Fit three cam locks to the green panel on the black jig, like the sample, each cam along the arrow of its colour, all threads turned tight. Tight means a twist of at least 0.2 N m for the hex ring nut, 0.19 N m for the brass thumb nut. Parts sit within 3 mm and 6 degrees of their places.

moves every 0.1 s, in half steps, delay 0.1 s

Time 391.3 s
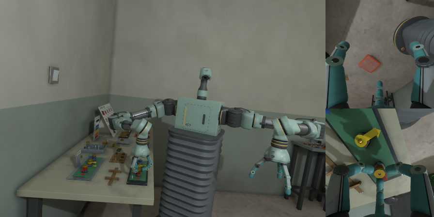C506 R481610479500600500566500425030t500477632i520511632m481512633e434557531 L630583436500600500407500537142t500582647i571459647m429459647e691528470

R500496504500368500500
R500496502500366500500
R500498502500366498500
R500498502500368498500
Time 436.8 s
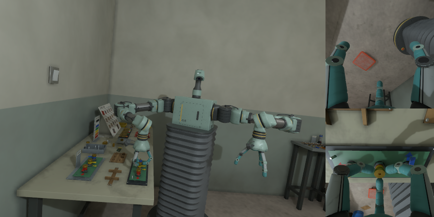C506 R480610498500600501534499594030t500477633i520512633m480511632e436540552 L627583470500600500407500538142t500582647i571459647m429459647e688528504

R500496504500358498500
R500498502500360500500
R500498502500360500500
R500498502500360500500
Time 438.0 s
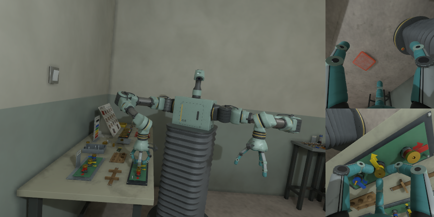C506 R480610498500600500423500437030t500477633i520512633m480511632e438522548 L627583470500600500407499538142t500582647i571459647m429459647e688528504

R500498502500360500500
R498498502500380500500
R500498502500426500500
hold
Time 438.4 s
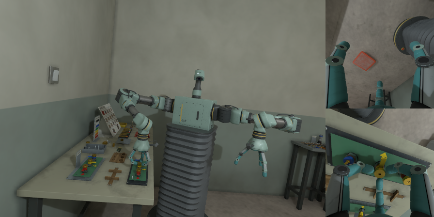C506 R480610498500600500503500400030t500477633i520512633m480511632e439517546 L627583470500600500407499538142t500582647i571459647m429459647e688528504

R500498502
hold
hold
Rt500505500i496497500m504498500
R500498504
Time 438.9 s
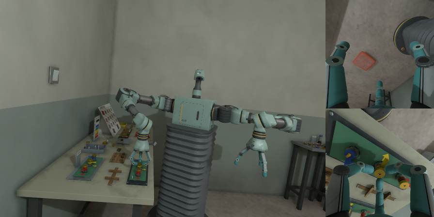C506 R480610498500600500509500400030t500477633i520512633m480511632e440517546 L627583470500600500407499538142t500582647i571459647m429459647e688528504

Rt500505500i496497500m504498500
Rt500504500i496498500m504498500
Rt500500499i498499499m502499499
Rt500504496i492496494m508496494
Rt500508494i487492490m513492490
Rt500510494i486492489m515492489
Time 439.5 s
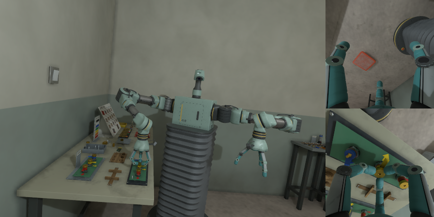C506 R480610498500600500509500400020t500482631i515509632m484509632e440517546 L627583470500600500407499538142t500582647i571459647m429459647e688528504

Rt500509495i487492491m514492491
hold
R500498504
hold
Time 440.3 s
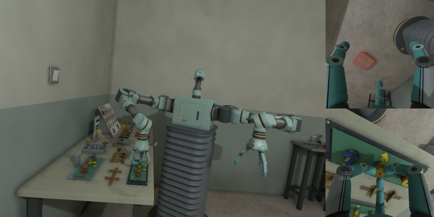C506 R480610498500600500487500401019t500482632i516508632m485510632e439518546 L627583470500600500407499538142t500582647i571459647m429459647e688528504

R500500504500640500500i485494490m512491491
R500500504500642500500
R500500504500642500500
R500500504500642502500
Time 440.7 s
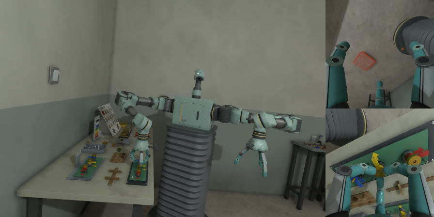C506 R480610498500600500417500444019t500483632i516507632m486510632e438522548 L627583470500600500407499538142t500582647i571459647m429459647e688528504

R500500504500640502500m511490491
R500500504500640500500
R500500504498640500500
R500500504500642500500
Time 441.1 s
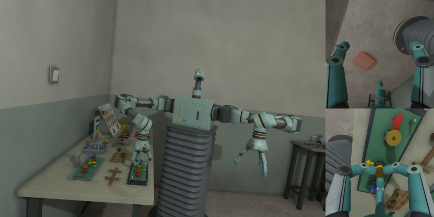C506 R480610498500600500403500526019t500482632i516507632m486510632e437527549 L627583470500600500407499538142t500582647i571459647m429459647e688528504

R500500504500642500500
R500500504500642500500i484495490m511489491
R500500504500640502500
R500500504500640502500
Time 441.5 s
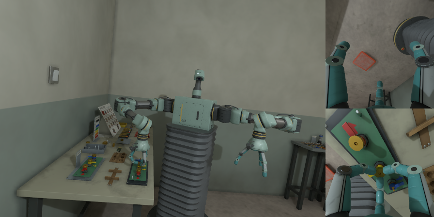C506 R480610498500600500457500590019t500482632i516507632m486509632e436533551 L627583470500600500407499538142t500582647i571459647m429459647e688528504

R500500504500640500500
R500500504500640500500
R500500504500640500500
R500500504500642500500
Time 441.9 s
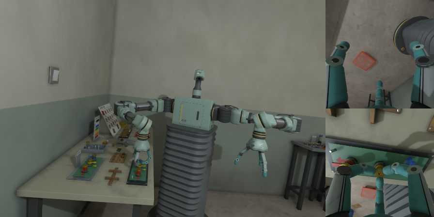C506 R480610499500600500540500592019t500482632i515507632m485509632e435540552 L627583470500600500407499538142t500582647i571459647m429459647e688528504

R500500504500642500500e505550507
R500500504500642500500
R498500504500640500500
R498500504500640500500
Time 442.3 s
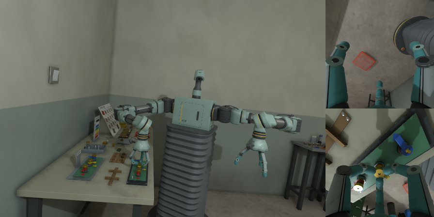C506 R480610499500600500598500518019t500482632i515508632m484509632e436549554 L627583470500600500407499538142t500582647i571459647m429459647e688528504

R498500504500640500500
R498500504500640500500
R498500504500640500500
R498500504500642500500
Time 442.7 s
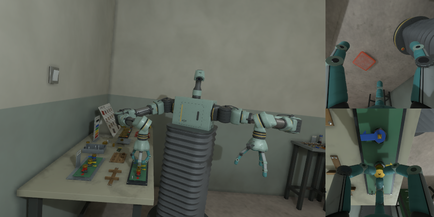C506 R480610498500600500584500446019t500482632i515508632m484509632e437555555 L627583470499600500407499538142t500582647i571459647m429459647e688528504

R498500504500620500500i486495490m512489489
R498500504500574500500
hold
R498500504500508500500
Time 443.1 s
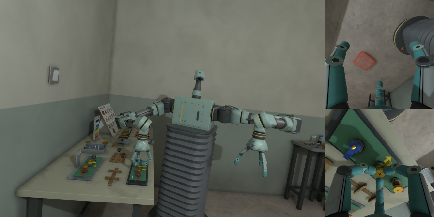C506 R480610498500600500535500406019t500482632i515508632m484509632e439561555 L627583470500600500407499538142t500582647i571459647m429459647e688528504

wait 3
Rt500505497i492497495m507494495
Rt500501500i499500500m501499500
Rt500499500i501501500m499501500
Rt500497500i502501500m498501500
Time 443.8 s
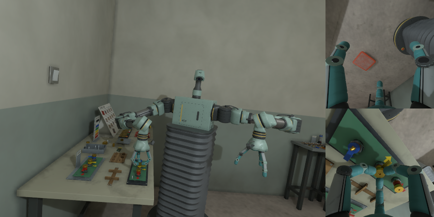C506 R480610499500600500534500406021t500482632i516509632m483509632e439561556 L627583470500600500407499538142t500582647i571459647m429459647e688528504

R500500504500498500500t500495500i503501500m497502500
Rm497501500
R500498502i502501500
Ri502501500
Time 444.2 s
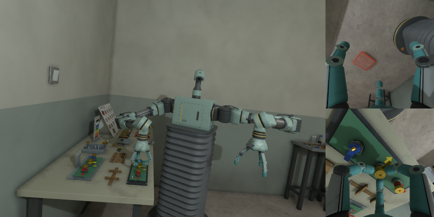C506 R480610499500600500534500406028t500477632i519510632m481511632e439562556 L626583470500600500407499538142t500582647i571459647m429459647e688528504

R500496502500478500500
R500496502500432500500i501501500
R498496502500390500500m500501500
R498496502500366500500
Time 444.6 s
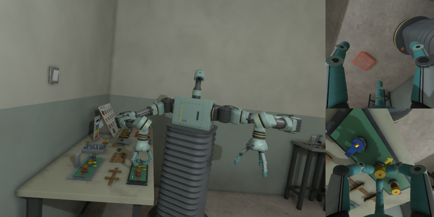C506 R480610499500600500555500416030t500477632i520511632m480511632e439560555 L627583470500600500407499538142t500582647i571459647m429459647e688528504

R498496502500360498500
R500498502500360498500
R500498502500360498500
R500498504500360500500
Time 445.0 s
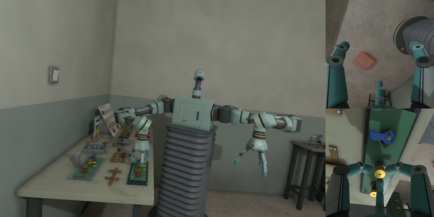C506 R480610499500600500599500486030t500477632i520512632m480512632e437552554 L627583470500600500407500538142t500582647i571459647m429459647e688528504

R498498504500358500500
R498498504500358500500
R500498502500358500500
R500498502500360500500
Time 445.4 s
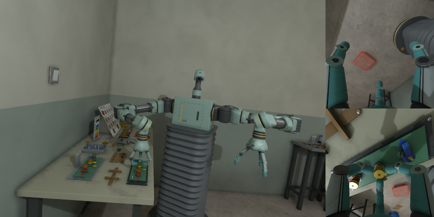C506 R480610499500600501567500574030t500477632i520512632m480512632e435543553 L627583470500600500407500538142t500582647i571459647m429459647e688528504

R500498502500360498500
R500498502500360498500
R500496502500358498500
R500496504500358500500
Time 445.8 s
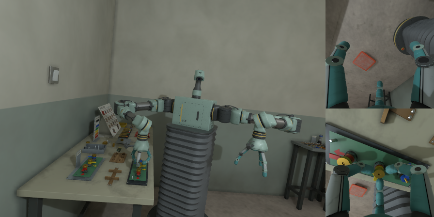C506 R480610499500600501498499600030t500477632i520512632m480512632e435538552 L627583470500600500407499538142t500582647i571459647m429459647e688528504

R500498504500358500500
R498498504500360500500
R498498502500360498500
R498498502500360498500
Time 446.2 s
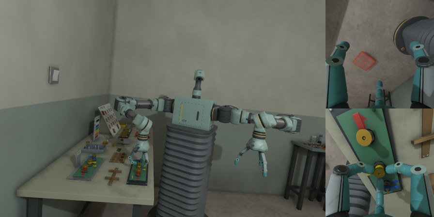C506 R480610499499600500422499563030t500477632i520512632m480512632e436532550 L627583470500600500407499538142t500582647i571459647m429459647e688528504

R500498502500358498500
R500498502498358500500
R500498502500380500500
R500498504500426500500
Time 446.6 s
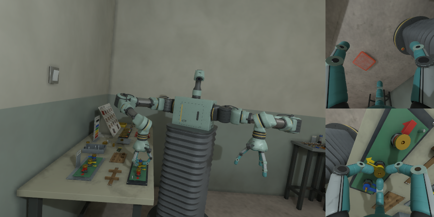C506 R480610499500600500402500481030t500477632i520512632m480512632e437526549 L627583470500600500407500538142t500582647i571459647m429459647e688528504

hold
hold
hold
R500496500t500503500i497498500m502498500
Rt500505500i496498500m504497500
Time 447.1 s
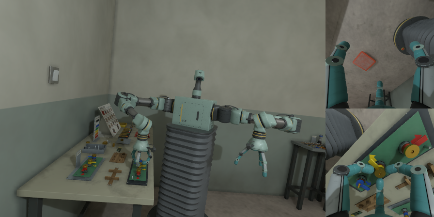C506 R480610499500600500408500460030t500477632i520512632m480512632e437524548 L627583470500600500407500538142t500582647i571459647m429459647e688528504

Ri496498500
Rt500503501i496498500m504498500
R500498502t500498500i500499500m504498500
R500498502500508500500t500501499i497498498m503498498
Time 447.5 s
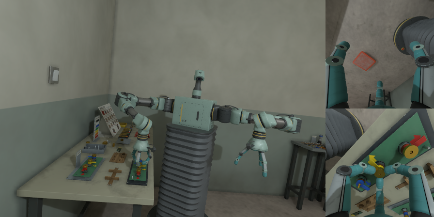C506 R480610498500600500408500461022t500481633i517510633m484509633e437524548 L627583470500600500407499538142t500582647i571459647m429459647e688528504

R500498502500546500500t500506496i491495494m508495494
R500498502500590500500t500508496i489494493m510494493
R500498502498624500500
R500498502498636500500i491495494
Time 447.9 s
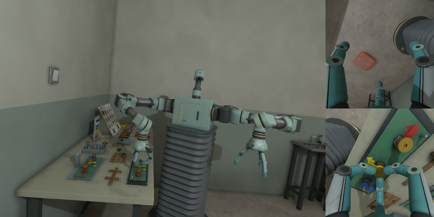C506 R480610498500600500400500493019t500482631i515508632m485509632e437526548 L626583470500600500407499538142t500582647i571459647m429459647e688528504

R500498502498638500500t500507496i489494493m510494493
R500498502500636500500t500508495i488494492m511493492
R500498502500636500500t500509494i486493490m512491490
R500498502500636500500
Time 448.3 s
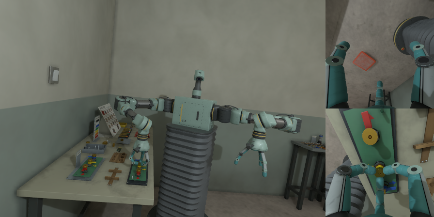C506 R480610498500600500428500569019t500482631i516508632m486509632e436531550 L627583470500600500407500538142t500582647i571459647m429459647e688528504

R500498502500638500500
R500498502500638500500
R498498502500638500500
R498498502500632500500
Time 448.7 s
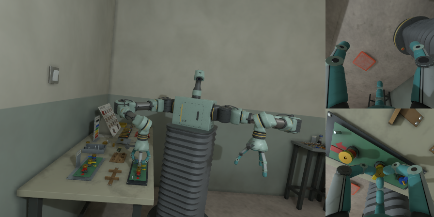C506 R480610498500600500504500600019t500482631i516508632m486509632e435537551 L627583470500600500407499538142t500582647i571459647m429459647e688528504

R498498502500614500500
R498498502500592500500
R498498502500578500500
R498498502500572500500
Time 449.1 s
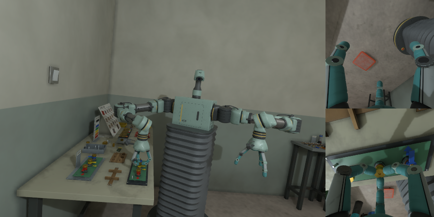C506 R480610498500600500565500576019t500482631i516507632m486510631e435543553 L627583470500600500407499538142t500582647i571459647m429459647e688528504

R498498502500572500500i485495491m510489491
R500498502500570500500
R500498502500570500500
R500498502500570500500
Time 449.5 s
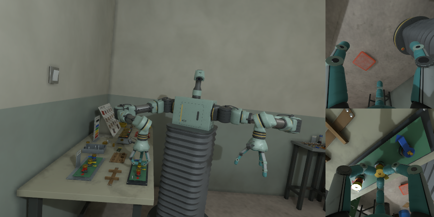C506 R480610498500600500591500541019t500482631i516507632m486510632e436546553 L627583470500600500407499538142t500582647i571459647m429459647e688528504

R498498504500572500500
R498498504500568500500i484496490m510487491
R498498504500548500500
hold
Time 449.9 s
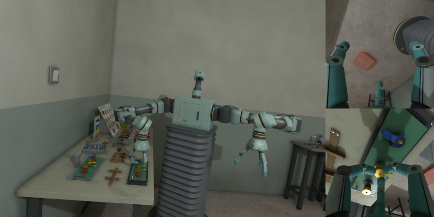C506 R480610498500600500600500501019t500482631i517506632m487512632e436549554 L627583470500600500407499538142t500582647i571459647m429459647e688528504

R500498504500508500500i483498490m509485490
hold
Ri482499490m508484490
hold
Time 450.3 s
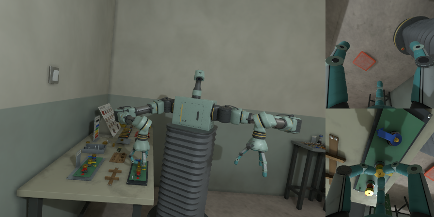C506 R480610498500600500600500495019t500482631i517506632m487512632e436550554 L627583470500600500407499538142t500582647i571459647m429459647e688528504

hold
Ri482500490m508483490
hold
hold
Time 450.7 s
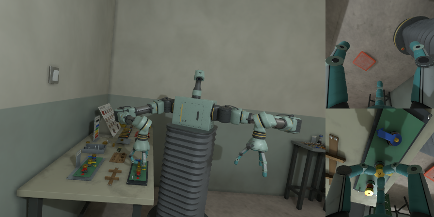C506 R480610498500600500600500495019t500482631i516507632m486511632e436550554 L627583470500600500407499538142t500582647i571459647m429459647e688528504

Rt500509495m508482489
hold
hold
R498498502500514500500
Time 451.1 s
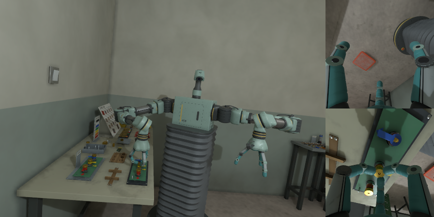C506 R480610498500600500600500495019t500482632i515508632m486511632e436550554 L627583470500600500407499538142t500582647i571459647m429459647e688528504

R498500502500526500500
R498500502500534500500
R498500502500534500500
R498498502500524500500
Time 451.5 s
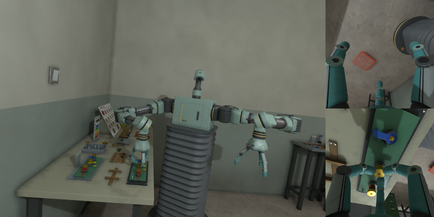C506 R480610498500600501598500482019t500482632i515508632m486511632e437551554 L627583470500600500407499538142t500582647i571459647m429459647e688528504

hold
hold
Rt500509494i484500490
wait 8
Rt500505497i492499496m506492495
Rt500501500i499500500m501500500
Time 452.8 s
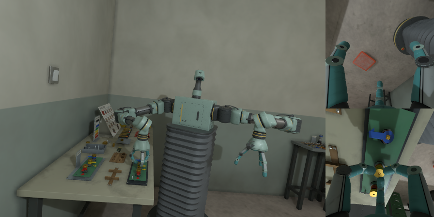C506 R480610498500600501597500475019t500481632i514509632m486511632e437552554 L627583470500600500407499538142t500582647i571459647m429459647e688528504

Rt500498500i501501500m499501500
Rt500497500i502501500m497501500
Rt500495500i503502500m496501500
Rt500495500i506504500m493502500
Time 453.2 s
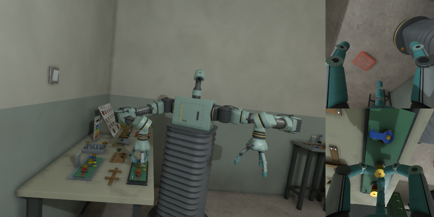C506 R480610498500600501597500475022t500480632i516509632m485512633e437552554 L627583470500600500407500538142t500582647i571459647m429459647e688528504

Ri506504501m494501500
Rt500498501
Ri501501501
hold
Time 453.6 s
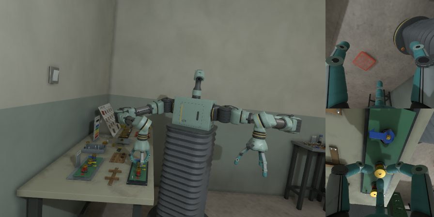C506 R480610498500600501597500474034t500475632i522513632m479513633e437552554 L626583470500600500407499538142t500582647i571459647m429459647e688528504

R500488502
R500472502m500499500
R498440502498498500500
R496408504500494500500
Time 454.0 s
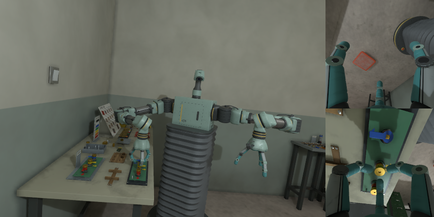C506 R480607498500600501597500474035t500475633i522513633m478513633e437551554 L627583470500600500407500538142t500582647i571459647m429459647e688528504

R474396503500478500500
R438408499502456498500
R397438505504436498500
R371468516506424499500
